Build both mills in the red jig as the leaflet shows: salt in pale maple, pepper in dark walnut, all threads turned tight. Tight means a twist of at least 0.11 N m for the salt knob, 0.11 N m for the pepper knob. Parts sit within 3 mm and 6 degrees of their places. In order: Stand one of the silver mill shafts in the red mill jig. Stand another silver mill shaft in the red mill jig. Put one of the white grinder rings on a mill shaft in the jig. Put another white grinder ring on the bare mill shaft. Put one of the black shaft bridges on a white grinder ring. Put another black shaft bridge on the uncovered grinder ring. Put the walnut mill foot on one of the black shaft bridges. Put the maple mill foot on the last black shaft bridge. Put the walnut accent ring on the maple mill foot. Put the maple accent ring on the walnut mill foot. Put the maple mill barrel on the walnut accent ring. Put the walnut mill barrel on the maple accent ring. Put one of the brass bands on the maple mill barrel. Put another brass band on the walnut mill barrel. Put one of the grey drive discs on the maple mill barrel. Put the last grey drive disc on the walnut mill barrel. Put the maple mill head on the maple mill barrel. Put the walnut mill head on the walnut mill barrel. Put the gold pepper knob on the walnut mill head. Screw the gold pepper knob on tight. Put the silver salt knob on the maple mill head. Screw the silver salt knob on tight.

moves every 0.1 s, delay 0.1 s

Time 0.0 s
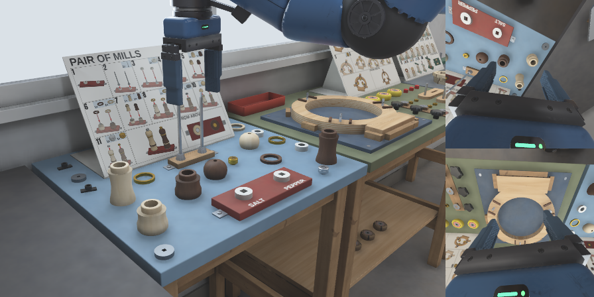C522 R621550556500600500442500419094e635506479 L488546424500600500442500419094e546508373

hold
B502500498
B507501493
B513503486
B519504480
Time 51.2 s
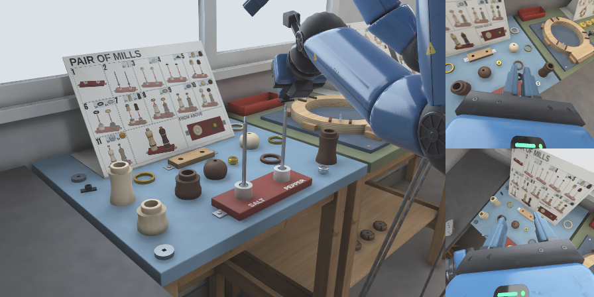C522 R514515490430571502503500600056e602530458 L533553461491557581599500511013e557530336

L501504500
L501509500
L500512500
L500511500
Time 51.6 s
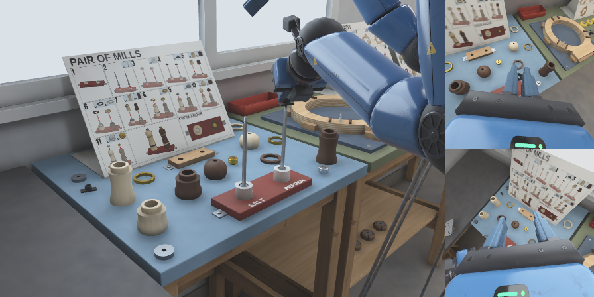C522 R514515489430571502503500600056e602530458 L533556461491557581599500511013e557530336

L500512500
L500514500
L500522500
L500529500
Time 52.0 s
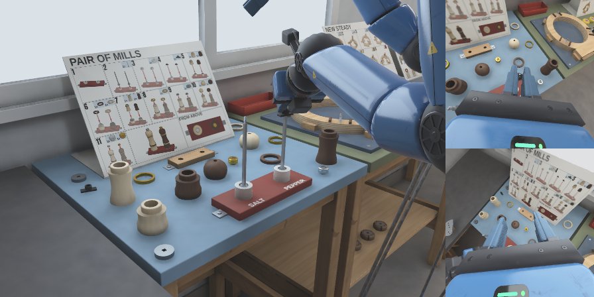C522 R514515489430571502503500600056e602530458 L533564461491558581599500511013e557530336

L500538500
L500545500
L500542499
L500534499
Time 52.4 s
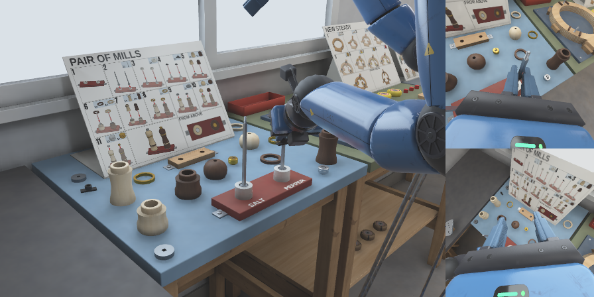C522 R514515489430571502503500600056e602530458 L533582461491557581599500511013e557530337

L500525500
L500517500
L500512499
L500510499
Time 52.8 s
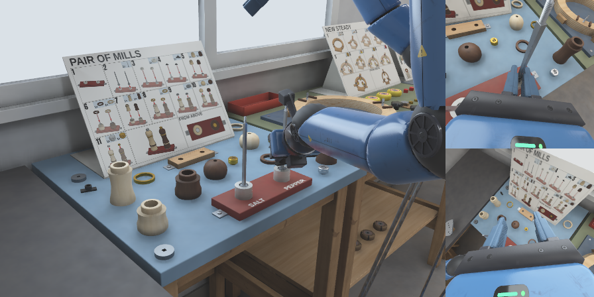C522 R514515489430571502503500600056e602530458 L533590461491557581599500511013e556531340

L500506500
hold
hold
L500501500499500500522
hold
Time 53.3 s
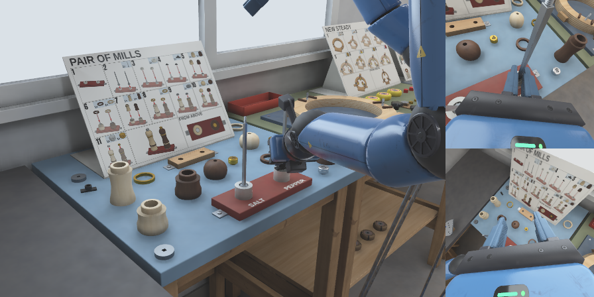C522 R514515489429571502503500600056e602530458 L533592461491557582599500511013e556531340

hold
hold
hold
hold
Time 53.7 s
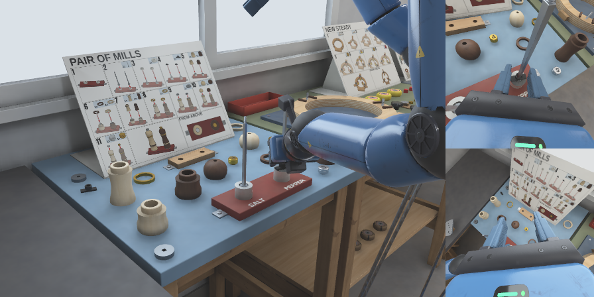C522 R514515489430571502503500600056e602530458 L533592461491558581599500511035e556531340

hold
hold
L501494492
L502488484
L503484479
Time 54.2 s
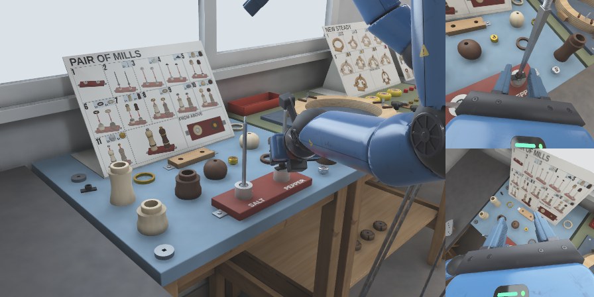C522 R514515490430571502503500600056e602530458 L533589458491558581599500511035e557530336

L502479478500500500503
L498471483500501500500
L494464490
L488458496500502500500
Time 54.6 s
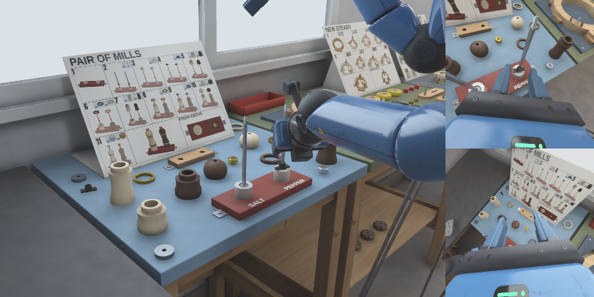C522 R514515489429571502503500600056e602530458 L533577450492558581600500510038e563526329

L483456500499502500500
L478460504498502500500
L473469506
L466480508499501500500
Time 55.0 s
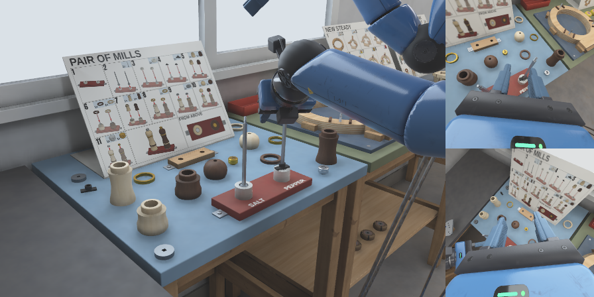C522 R514515489429571502503500600056e602530458 L523560451494559580600500507038e569528337

L461490509499501500500
L456501509498501500500
L453508508498501500500
L452512507498500500500
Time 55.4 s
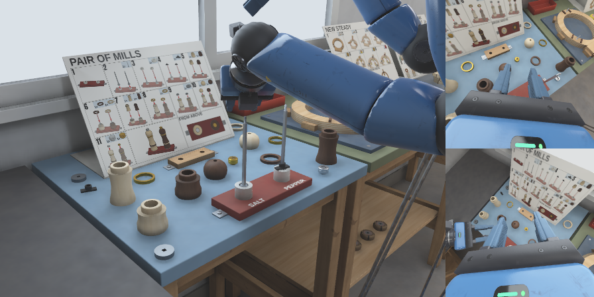C522 R514515489430571502503500600056e602530458 L504559455496561579600500505038e564534354

L452515505498500500500
L452516504498500500500
L452516502498500500500
L452515501497500500500
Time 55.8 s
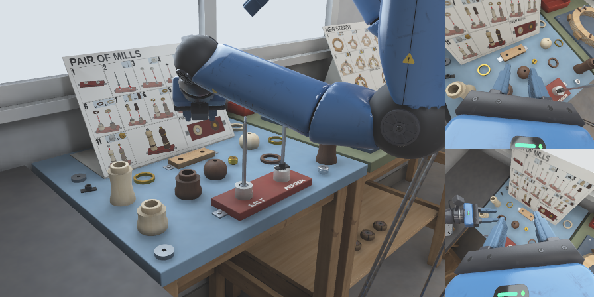C522 R514515489430571502503500600056e602530458 L483566457497563577600500505038e551536367

L453515500497500501500
L453515500498500501500
L452516499498500500500
L452515498497500500500
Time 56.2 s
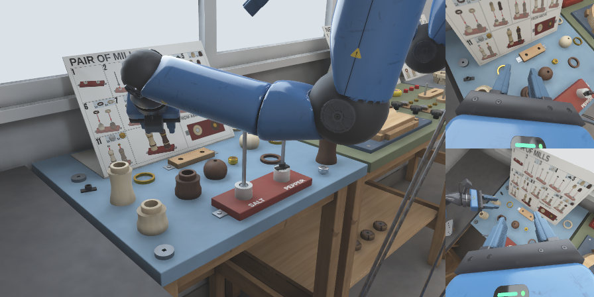C522 R514515489430571502503500600056e602530458 L462573458497566575600500504038e534535376

L452515498497500500500
L452515498497500500500
L453515498497500501500
L456514498497500501500
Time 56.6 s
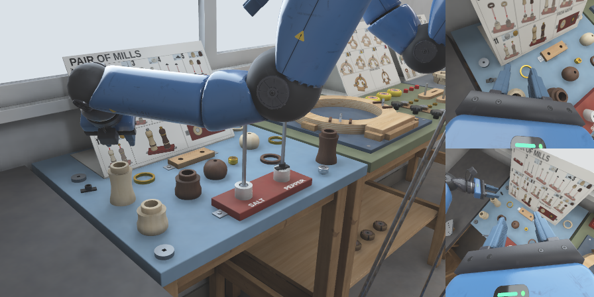C522 R514515489430571502503500600056e602530458 L441580457498568573600500503038e515528383

L460512497497500500500
L469509498
L480506499
L491503499
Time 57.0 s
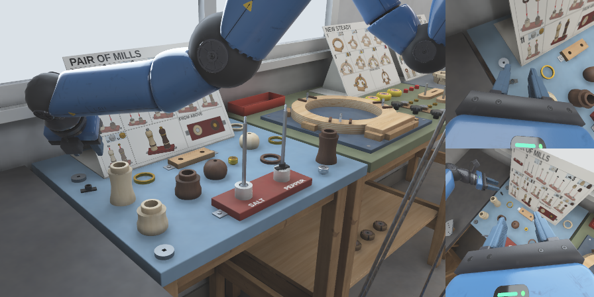C522 R514515490430571502503500600056e602530458 L427585457498570571600500503038e499518388

L498500499499500501500
hold
hold
R500500500
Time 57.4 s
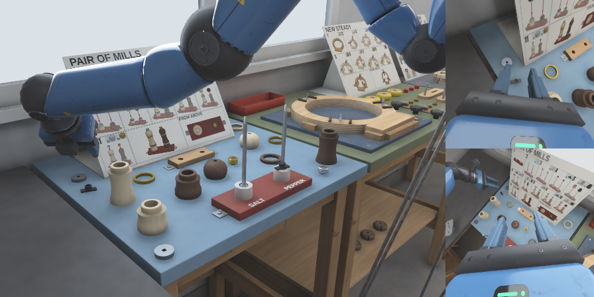C522 R514515489429571502503500600056e602530458 L426585456498571571600501503038e498518388

R500505500e501505499 L500505500e500505500
R500513500e501513499 L500514500e500513500
R500520500e501520499 L500520500e500519500
R500521500e500521500 L500520500e500521500
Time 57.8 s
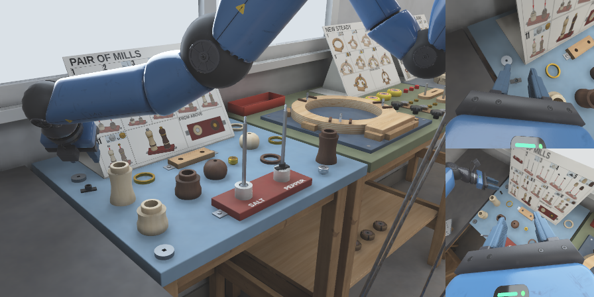C522 R514520489429571502503500600056e603535458 L426590456498571571600501503038e498523388

R500516500e499518500 L500516500e501519500
R500508500e499510500 L500509500e501511500
hold
hold
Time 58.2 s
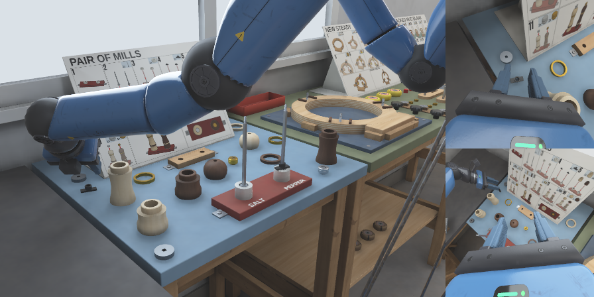C522 R514525490429571502503500600056e602540458 L426595457498571571600501503038e498528388

hold
hold
L500510500
L500520500
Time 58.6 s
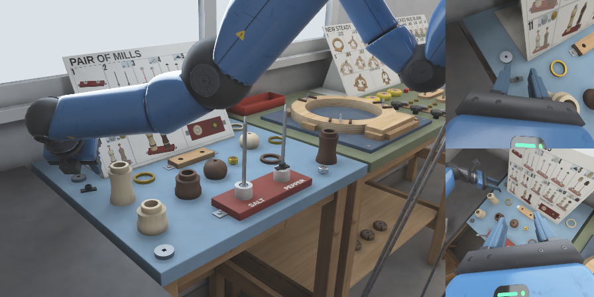C522 R514525489429571502503500600056e602540458 L426596457498571571600501503038e497527388

R500500500 L499519500
L500513499500500500462
L500507499
hold
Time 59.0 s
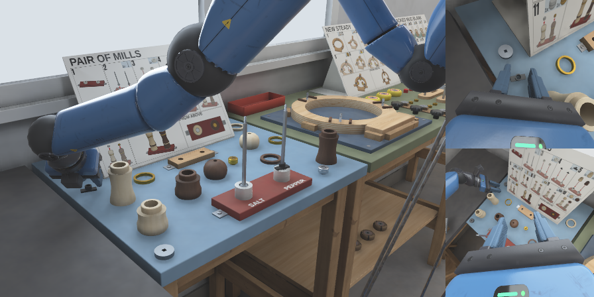C522 R514525490430571502503500600056e602540458 L426603456498570571600500503038e493523390

L500500500
hold
hold
hold
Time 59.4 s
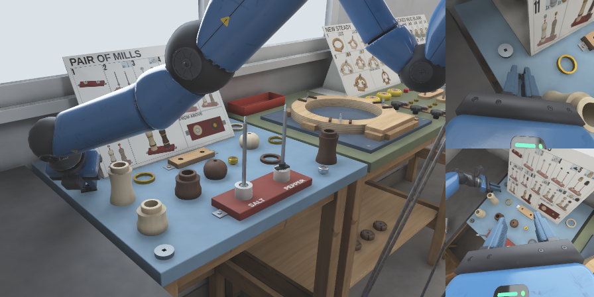C522 R514525490430571502503500600056e602540458 L426603456498571571600501503013e493523390

hold
hold
L501491500
L502482500
L506470501500499500500
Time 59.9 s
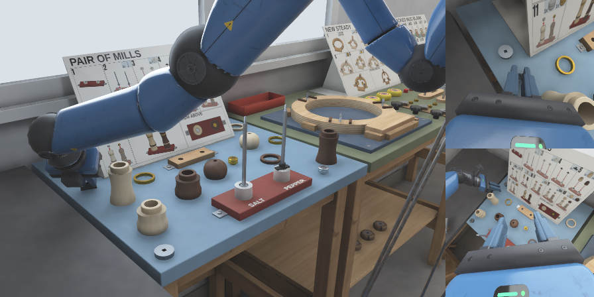C522 R514525490430571502503500600056e602540458 L426599456498571571600501503013e496526389

L511461501
L520458501500499500500
L529459501501498500500
L537464500501497499500
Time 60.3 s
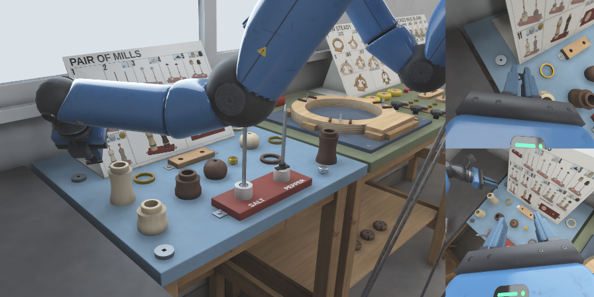C522 R514525490430571502503500600056e602540458 L435582457495571570600501505013e511536384

L542469499501496499500
L545474496500496500500
L547478494500495500500
L547481493501494499500
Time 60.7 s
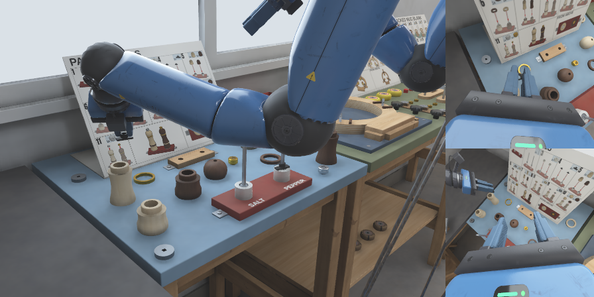C522 R514525490430571502503500600056e602540458 L454570455490571570599501513013e530543378

L548483492501494499500
L548484491500494499500
L548484491500494500500
L548484491500494500500
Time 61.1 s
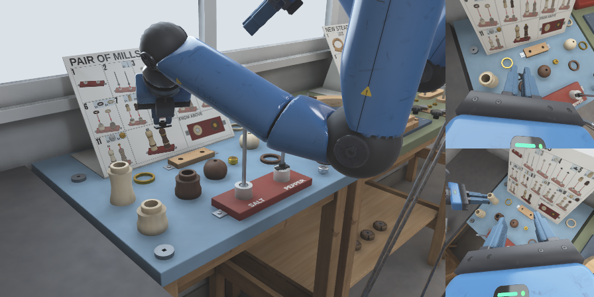C522 R514525490430571502503500600056e602540458 L475562450484571569597501522013e548546369

L548484490500494500500
L548485489500494499500
L547486489500494499500
L544489489500495500500
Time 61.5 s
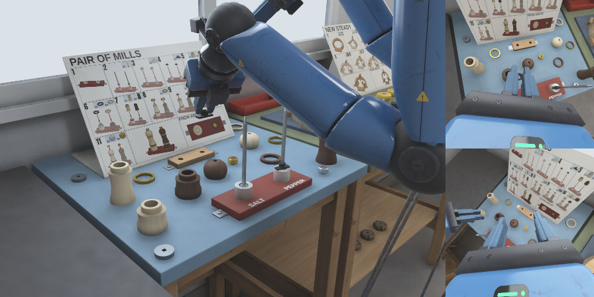C522 R514525490430571502503500600056e602540458 L496556445477571566595500532013e563544355

L540493490501495500500
L530496492501496500500
L520497494
L510499497
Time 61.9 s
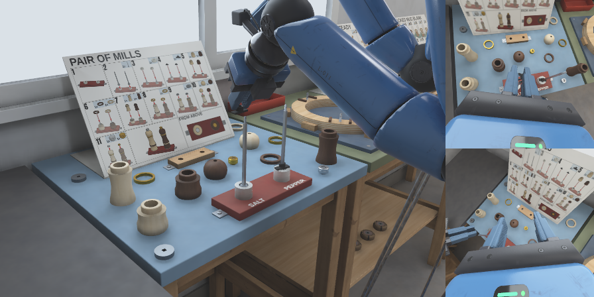C522 R514525489429571502503500600056e602540458 L509553441473571566593501537013e568540342

hold
hold
hold
L501505500
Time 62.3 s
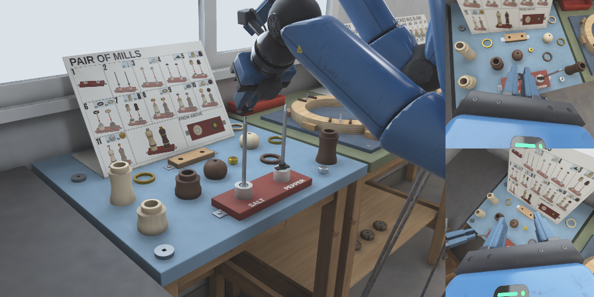C522 R514525490430571502503500600056e602540458 L510553441474571566593500537013e568540341

L501509500500499500500
L501511500
L500511500500500500500
L500512501
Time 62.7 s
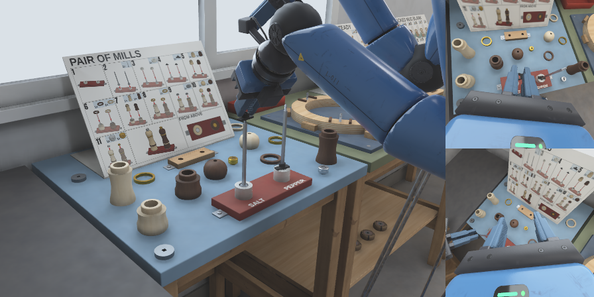C522 R514525489430571502503500600056e602540458 L510558441473571565593500538013e569539339

L500515500
L500521500
L500529500
L500539500
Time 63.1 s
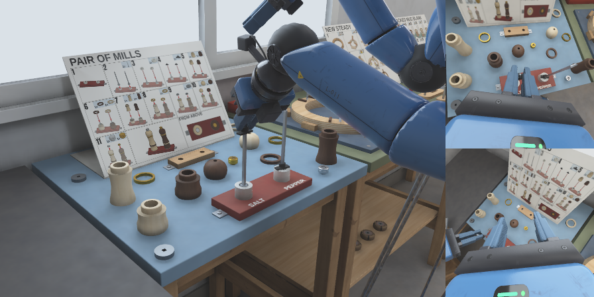C522 R514525490430571502503500600056e602540458 L510568442473571565593500538013e570538338

L500545499
L501542499
L501534499
L500525500
